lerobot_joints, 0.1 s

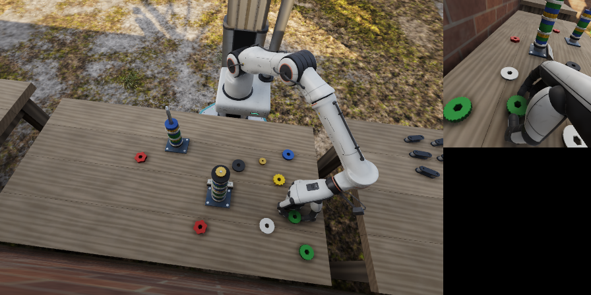R joints -37 52 63 -72 97 125, 723 276 7, 42 -4 -91, -10 -100 0, 27, tips 23 33 158, 23 100 159, 9 62 97, -14 57 87, -30 57 78. Torso joints 357. Base. Camera 922 -24 853, -49 -2 -87, -11 99 4
{"j1.pos": -37.4, "j2.pos": 51.9, "j3.pos": 63.2, "j4.pos": -72.1, "j5.pos": 97.1, "j6.pos": 125.2, "grip.pos": 20, "thumb_x.pos": 22.7, "thumb_y.pos": 32.9, "thumb_z.pos": 157.9, "index_x.pos": 23.3, "index_y.pos": 100.1, "index_z.pos": 159.4, "middle_x.pos": 9.0, "middle_y.pos": 61.9, "middle_z.pos": 97.0, "ring_x.pos": -13.7, "ring_y.pos": 57.4, "ring_z.pos": 86.6, "little_x.pos": -29.7, "little_y.pos": 57.2, "little_z.pos": 77.6, "t1.pos": 357.4, "forward.pos": 0.0, "left.pos": 0.0, "turn_left.pos": 0.0}

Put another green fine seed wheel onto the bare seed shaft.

{"j1.pos": -37.2, "j2.pos": 49.3, "j3.pos": 65.5, "j4.pos": -72.4, "j5.pos": 97.4, "j6.pos": 125.3, "grip.pos": 9, "thumb_x.pos": 23.4, "thumb_y.pos": 41.0, "thumb_z.pos": 155.4, "index_x.pos": 24.4, "index_y.pos": 93.1, "index_z.pos": 157.2, "middle_x.pos": 9.0, "middle_y.pos": 61.9, "middle_z.pos": 93.0, "ring_x.pos": -13.7, "ring_y.pos": 58.4, "ring_z.pos": 82.6, "little_x.pos": -29.7, "little_y.pos": 58.2, "little_z.pos": 74.6, "t1.pos": 357.6, "forward.pos": 0.0, "left.pos": 0.1, "turn_left.pos": 0.0}
